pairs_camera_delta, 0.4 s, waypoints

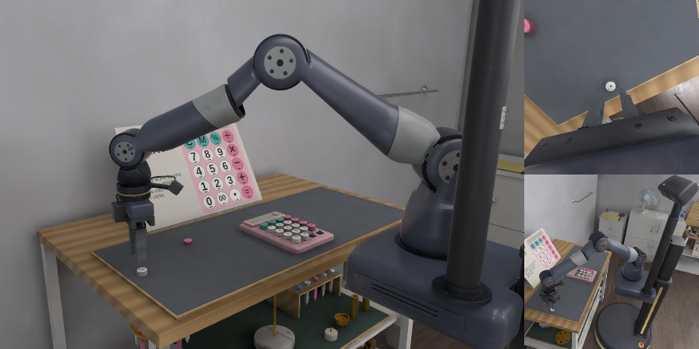R -261 163 973, -1 97 26, 49 23 -84, 30. Base. Camera 474, 1 -97 -26

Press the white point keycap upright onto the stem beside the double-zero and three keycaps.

position x=+2 y=+0 z=+1 | base forward=+0 left=+0 turn_left=+0.0
